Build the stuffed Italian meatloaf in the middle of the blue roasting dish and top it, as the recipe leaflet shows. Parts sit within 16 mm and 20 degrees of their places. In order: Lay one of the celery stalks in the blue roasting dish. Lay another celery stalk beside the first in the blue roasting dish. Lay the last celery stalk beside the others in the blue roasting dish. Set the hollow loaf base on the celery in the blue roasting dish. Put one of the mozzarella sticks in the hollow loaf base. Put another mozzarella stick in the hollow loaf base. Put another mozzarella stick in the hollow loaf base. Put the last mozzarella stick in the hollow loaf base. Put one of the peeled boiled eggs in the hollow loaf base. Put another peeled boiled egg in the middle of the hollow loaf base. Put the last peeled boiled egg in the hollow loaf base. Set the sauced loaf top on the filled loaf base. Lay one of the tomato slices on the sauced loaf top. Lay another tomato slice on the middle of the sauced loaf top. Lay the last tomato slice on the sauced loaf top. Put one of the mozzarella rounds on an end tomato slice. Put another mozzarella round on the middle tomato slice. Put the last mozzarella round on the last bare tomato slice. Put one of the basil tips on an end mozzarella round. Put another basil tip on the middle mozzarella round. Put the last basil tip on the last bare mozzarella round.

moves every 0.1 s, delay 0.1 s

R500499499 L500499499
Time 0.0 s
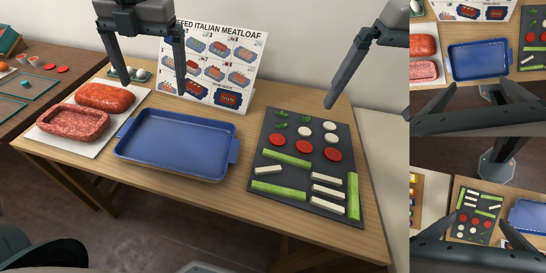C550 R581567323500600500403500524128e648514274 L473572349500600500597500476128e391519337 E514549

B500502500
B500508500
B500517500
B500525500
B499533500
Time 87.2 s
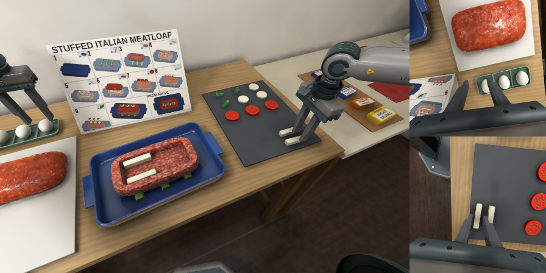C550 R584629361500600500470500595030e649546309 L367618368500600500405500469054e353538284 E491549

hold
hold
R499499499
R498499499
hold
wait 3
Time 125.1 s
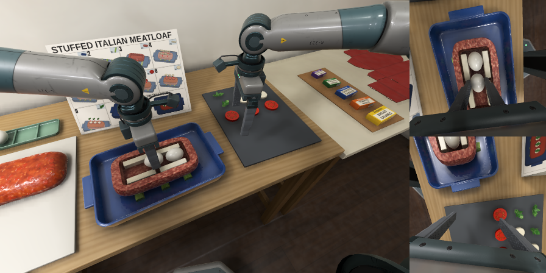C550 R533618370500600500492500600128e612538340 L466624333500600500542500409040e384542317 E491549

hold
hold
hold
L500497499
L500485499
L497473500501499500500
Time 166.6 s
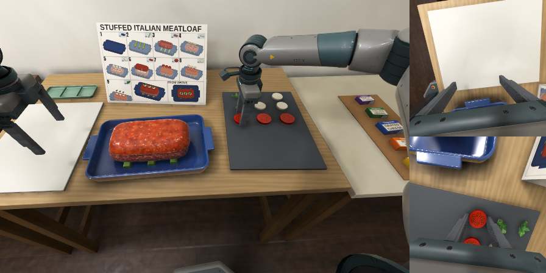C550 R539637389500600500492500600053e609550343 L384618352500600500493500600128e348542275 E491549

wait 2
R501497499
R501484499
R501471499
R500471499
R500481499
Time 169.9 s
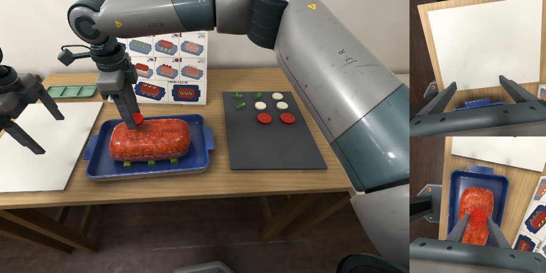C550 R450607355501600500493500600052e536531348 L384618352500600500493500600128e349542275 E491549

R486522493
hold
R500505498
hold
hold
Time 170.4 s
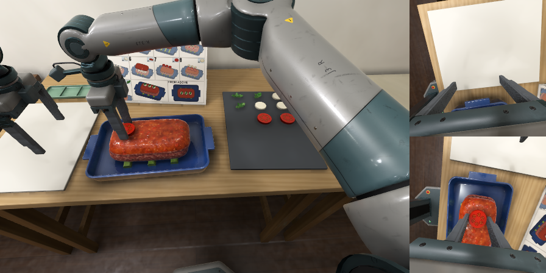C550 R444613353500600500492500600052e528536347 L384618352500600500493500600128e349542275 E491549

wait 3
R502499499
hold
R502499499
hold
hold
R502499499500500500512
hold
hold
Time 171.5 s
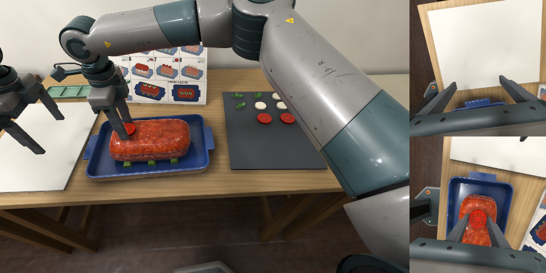C550 R444614353500600500492500600063e529536347 L384618352500600500493500600128e349542275 E491549

R501499499
R501495499
R501489499e498493498
R509482501
R523477506
R540479511500500501504
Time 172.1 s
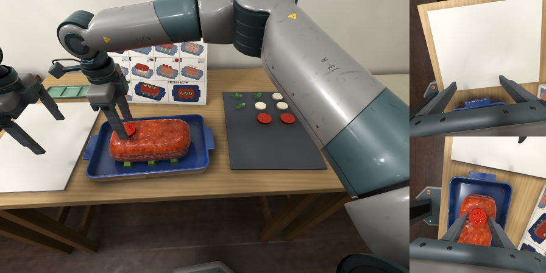C550 R445611353501600500492500600064e529534347 L384618352500600500493500600128e349542275 E491549

R555486516
R565496519
R569502520
R570506520
R570508520
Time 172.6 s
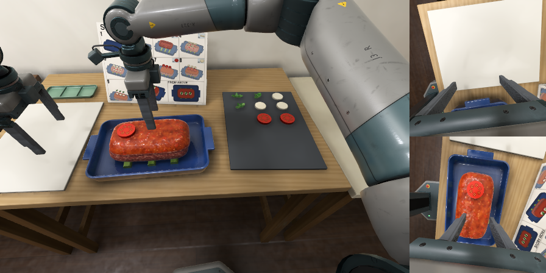C550 R467607360499600500492500600068e549531351 L384618352500600500493500600128e348542275 E491549

R570509520e561505501
R570509520
R570509520500500499500
R570508520
R571509520
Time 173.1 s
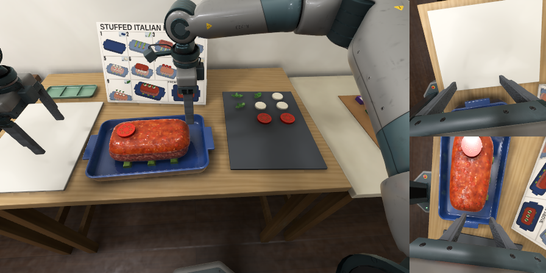C550 R494611369499600500492500600068e575533351 L384618352500600500493500600128e348542275 E491549

R571509520
R570509520
R570509520e552508484
R570508520
R570508520
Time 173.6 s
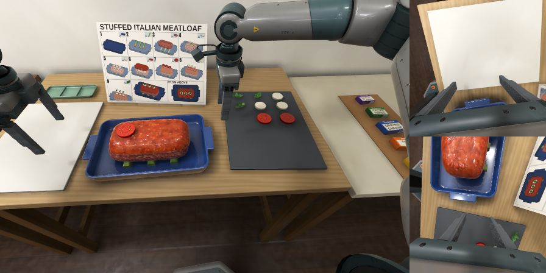C550 R521615377500600500492500600068e598537346 L384618352500600500493500600128e348542275 E491549

R570509520
R570512520
R568516520
R566523519e533515482
R555528515e525515486
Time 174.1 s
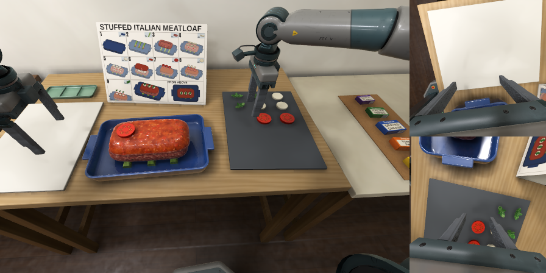C550 R548620385500600500492500600068e617541338 L384618352500600500493500600128e348542275 E491549

R540531511
R523527505
R511517502
R504508500
hold
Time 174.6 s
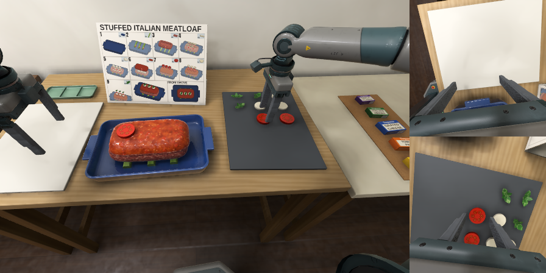C550 R561630389500600500492500600068e624547334 L384618352500600500493500600128e348542275 E491549

hold
hold
R500499499
hold
R499499499
R498499499
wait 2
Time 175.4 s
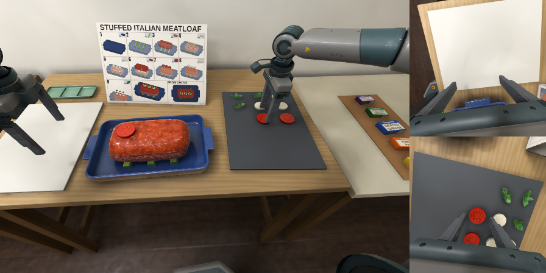C550 R561631389500600500492500600068e624547334 L384618352500600500493500600128e348542275 E491549

hold
hold
R501506498
R502513497500500500497
R502517497
R501515498
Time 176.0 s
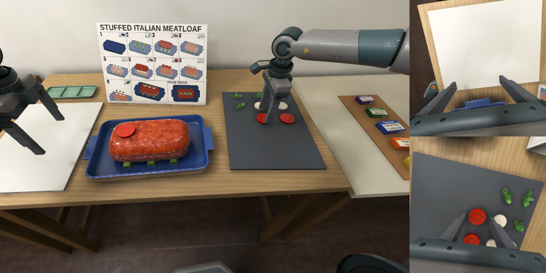C550 R561632389500600500492500600065e624548334 L384618352500600500493500600128e348542275 E491549

R500509499
R500505499
hold
R501500499500500500497
R501499499500500500496
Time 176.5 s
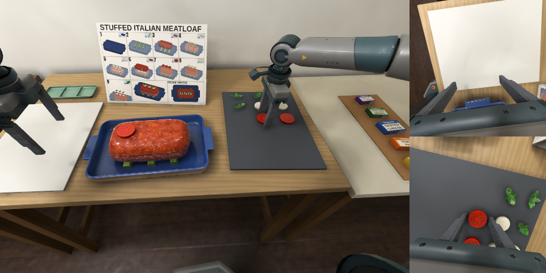C550 R561637389500600500492500600065e624550334 L384618352500600500493500600128e348542275 E491549

R501499499500500500497
hold
R500499499500500500497
hold
R500499499500500500497
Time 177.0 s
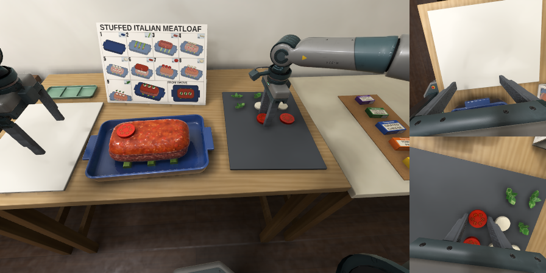C550 R561637389500600500492500600056e624550334 L384618352500600500493500600128e348542275 E491549

hold
hold
R501499499500500500497
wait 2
R500496499
R500483499
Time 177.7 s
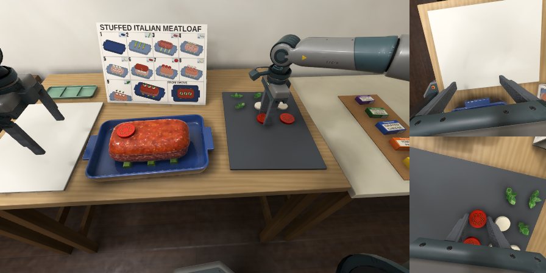C550 R561637389500600500492500600052e624550334 L384618352500600500493500600128e348542275 E491549

R500471499
R500472499
R500481499
hold
hold
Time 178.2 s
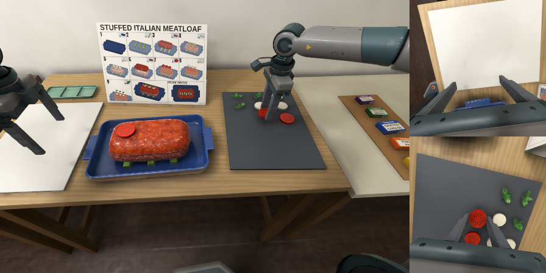C550 R561629389500600500492500600052e625547334 L384618352500600500493500600128e348542275 E491549

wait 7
R501500499
hold
hold
R495487497
R487475494
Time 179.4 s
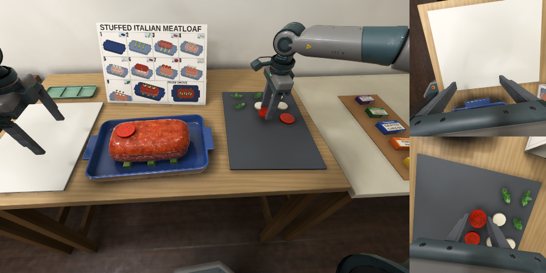C550 R561629389500600500492500600052e625547334 L384618352500600500493500600128e348542275 E491549

R469466489
R453467483
R439473478
R432479476e459485522
R429485475e454486523
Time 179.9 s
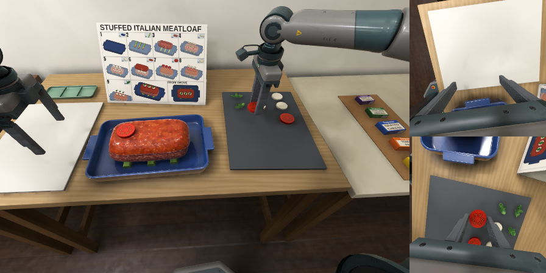C550 R546618384500600500492500600052e619542337 L384618352500600500493500600128e348542275 E491549

R429488474e450488523
R428489474e447490522
R428489474e443492521
R428489475e441493519
R428490474e440491516
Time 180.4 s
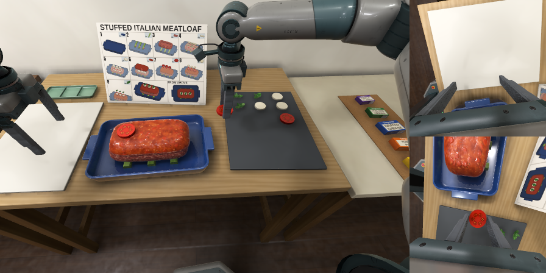C550 R518613374501600500492500600052e599536346 L384618352500600500493500600128e348542275 E491549

R428490474
R429490474
R429490474
R429490475
R428492474
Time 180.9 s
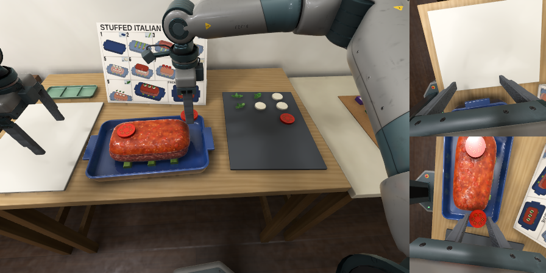C550 R489609364501600500492500600052e575533351 L384618352500600500493500600128e348542275 E491549

R429496475
R435505476
R445513479
R463517486
R481516492
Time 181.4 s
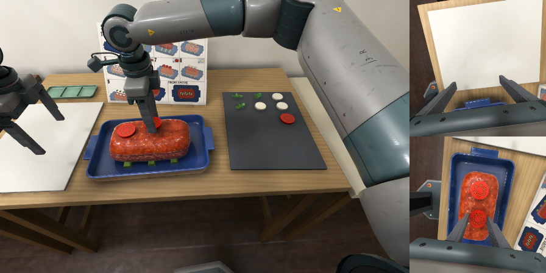C550 R463611356501600500492501600052e549533351 L384618352500600500493500600128e349542275 E491549

R494510497
hold
hold
hold
hold
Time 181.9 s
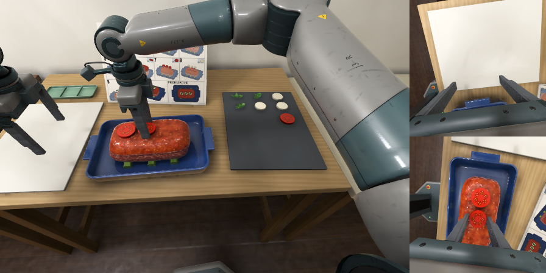C550 R460614354500600500492500600052e544536351 L384618352500600500493500600128e348542275 E491549

R501499499500500500513
hold
hold
hold
R501495499
R501489499e499492498
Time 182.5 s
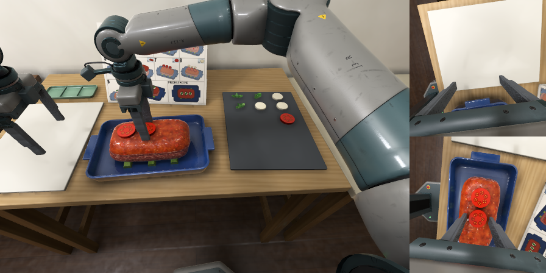C550 R460614354500600500492500600065e544536351 L384618352500600500493500600128e348542275 E491549

R509482502
R524478506
R543480511500500500504
R558488515
R568498517
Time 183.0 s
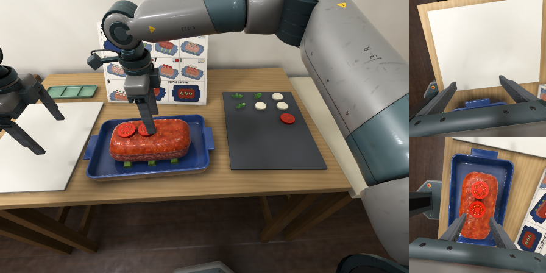C550 R467608357500600500492500600069e550531351 L384618352500600500493500600128e349542275 E491549

R571505518
R572508518500500500500
R572510519
R573511519e564508492
R574511519
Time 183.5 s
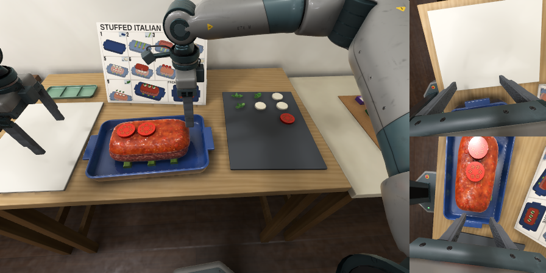C550 R495610364500600500492500600069e576533351 L384618352500600500493500600128e348542275 E491549

R574511519
R573511519
R573511518
R573511518
R573511518e552509477
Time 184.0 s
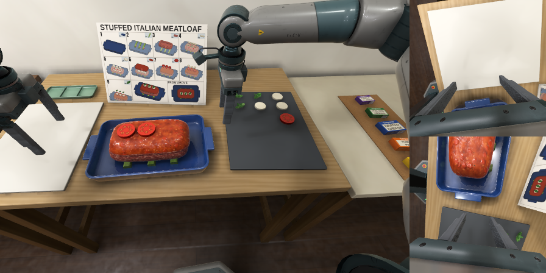C550 R523615372500600500492500600069e601537345 L384618352500600500493500600128e348542275 E491549

R573511519
R573511519
R573510519
R573511519
R572512519
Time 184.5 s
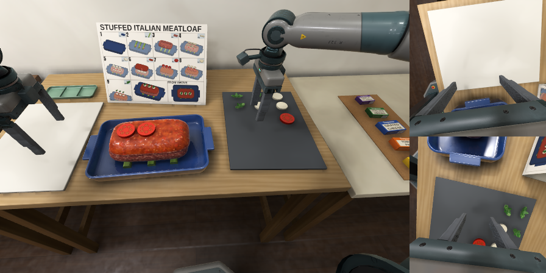C550 R551619380500600500492500600069e621541335 L384618352500600500493500600128e348542275 E491549

R571514518e531511477
R571517518e527511479
R562520516e521512483
R548524512e514511488
R531522507e507509494
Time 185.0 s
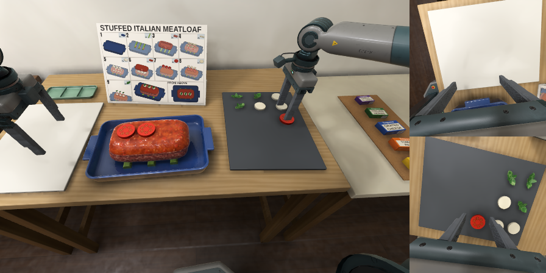C550 R578626388500600499492501600069e634546326 L384618352500600500493500600128e348542275 E491549

Re502508499
R507505501
hold
hold
hold
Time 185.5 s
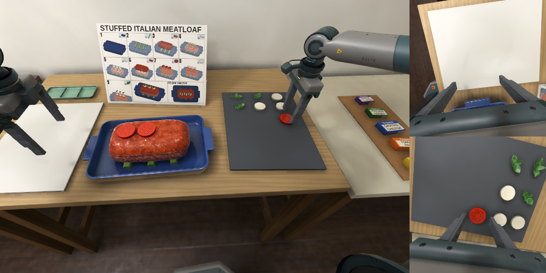C550 R584631389500600500492500600069e637549324 L384619352500600500493500600128e348543275 E491549

R498506499
R497513498501500500497
R497516498
R499515499
R500510499
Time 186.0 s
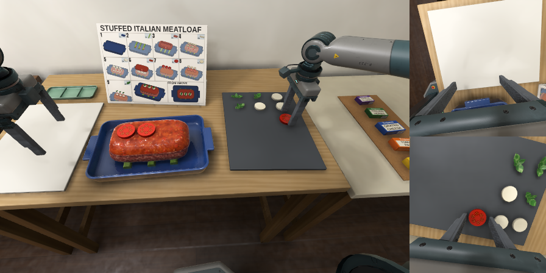C550 R583635389500600500492500600066e637551324 L384619352500600500493500600128e348543275 E491549

R500505499
hold
R500499499500500500497
R500499499500500500496
hold
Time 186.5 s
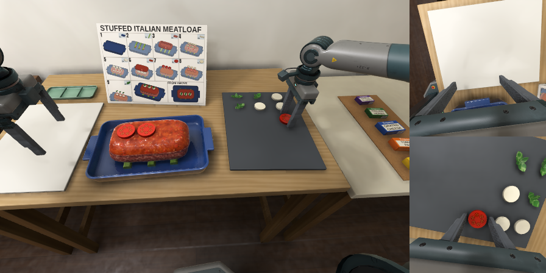C550 R583637389500600500492500600062e636552324 L384619352500600500493500600128e348543275 E491549

R500499499500500500497
hold
R500499499500500500497
hold
R500499499500500500497
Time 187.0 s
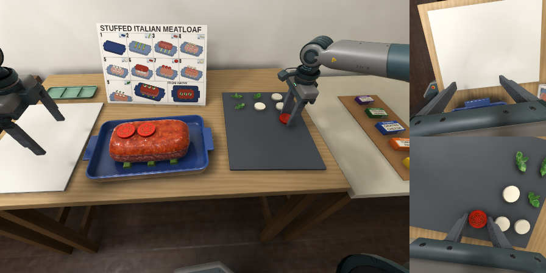C550 R583637389500600500492500600056e636552324 L384619352500600500493500600128e348543275 E491549

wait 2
R500499499500500500497
hold
R500497499
R500484499
R500471499
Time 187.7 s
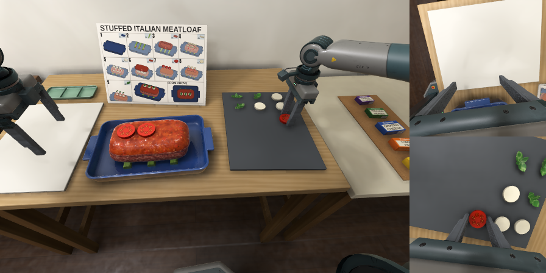C550 R583637389500600500492500600052e636552324 L384619352500600500493500600128e348543275 E491549

R500471499
hold
hold
hold
hold
